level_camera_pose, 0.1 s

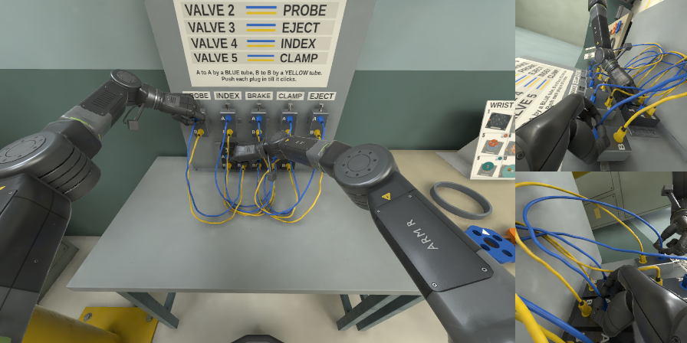R -67 466 600, -21 79 58, -98 -21 -7, 0, tips 22 36 105, 19 54 105, 7 44 64, -10 41 57, -21 40 52. L -212 301 611, 24 80 55, -97 21 12, 0, tips 20 -38 104, 19 -54 107, 7 -44 64, -10 -41 57, -22 -41 52. Base. Head 0 38. Camera 564, 0 65 76, 100 0 0
R483616400479579558402479493000t500500500i500500500m500500500r500500500l500500500 L447575403524580555403521512000t500500500i500500500m500500500r500500500l500500500 B500500500 E500500

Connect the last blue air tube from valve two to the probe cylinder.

R486616403481579559402479496000t498521487i504481488m500501499r500500499l501500500 L447576405523580555403521511000t501481488i504520486m500499499r499499499l500500499
